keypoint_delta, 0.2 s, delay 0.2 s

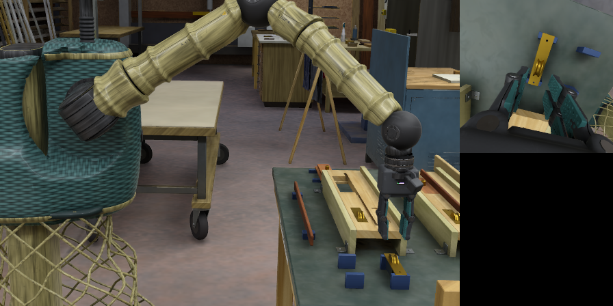R 385 509 1359, 1 100 0, -100 1 1, 36. Base. Camera 619, 0 24 97, 100 -2 0

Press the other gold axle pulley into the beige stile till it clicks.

R503524483501500500501501500 B500500500
